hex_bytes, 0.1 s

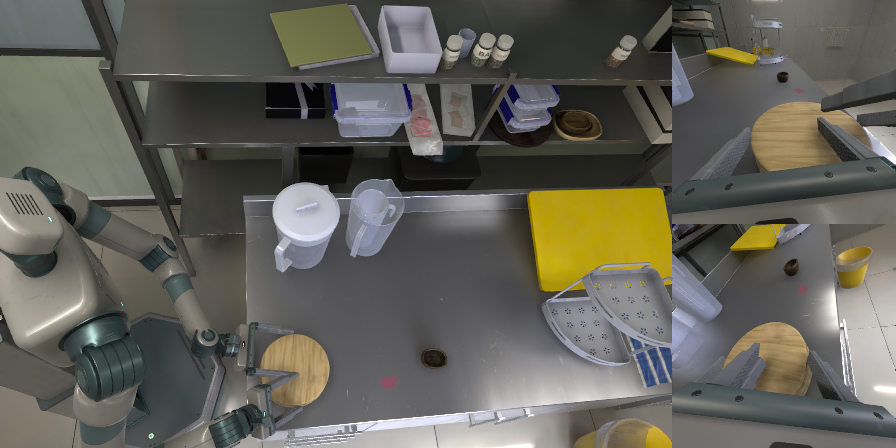R 37 1444 221, 66 60 46, 16 49 -86, 89. L 13 1462 339, 94 34 -1, 3 -12 -99, 122. Camera 1523, 9 87 48, 99 -11 0

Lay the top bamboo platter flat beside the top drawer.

8257E17DD80080080052E8328057EB800800800136
